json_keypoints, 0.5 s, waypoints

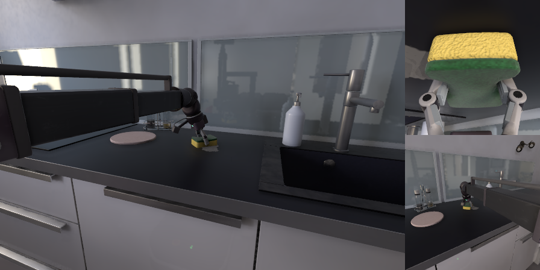R 970 -138 937, 26 -27 -93, 72 70 0, 47. Camera 212 -385 1174, 92 31 -26, 32 -95 2
{"arm": {"points": [939.0, -106.4, 1048.2, 946.1, -161.7, 936.8, 994.0, -115.0, 936.8]}}

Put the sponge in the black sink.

{"arm": {"points": [891.6, -154.1, 1048.1, 900.0, -208.5, 936.9, 945.5, -164.2, 936.7]}}
